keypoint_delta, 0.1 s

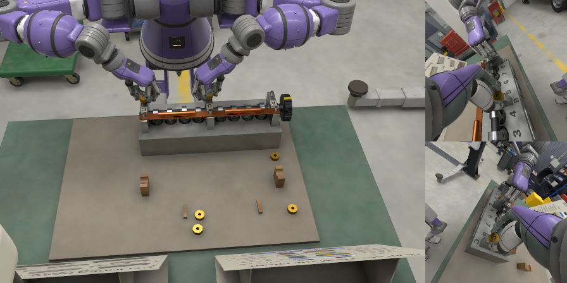R -189 846 894, -1 100 -1, 100 1 -6, 20, tips 15 30 124, 25 64 126, 7 64 125, -10 40 62. L 0 846 908, 2 100 0, 95 -2 32, 22, tips 15 -29 125, 24 -67 126, 6 -65 125, -10 -40 65. Base. Camera 1001, 1 76 65, 100 -1 0

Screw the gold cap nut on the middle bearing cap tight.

R499500500498500506506500495t500499500i500502500m500502500r500500501 L501499499490501504502499498t500498499i499503499m500500499r500500501 B500500500
